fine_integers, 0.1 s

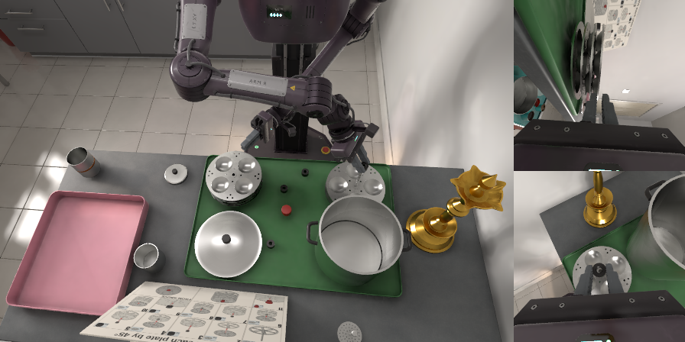R 414 216 170, 24 51 -83, 90 -43 0, 22. L 304 -139 67, 82 -57 0, 0 0 100, 8. Base. Camera 896 27 996, -47 -11 -88, -10 99 -7
41408,21570,16959,-23101,-14622,-7088,2226,30435,-13893,6715,14358,7478,7471,831,0,0,0

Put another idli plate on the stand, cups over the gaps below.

41404,21553,16787,-23107,-14621,-7090,1164,30583,-14009,6741,14394,7420,7468,916,7,8,3
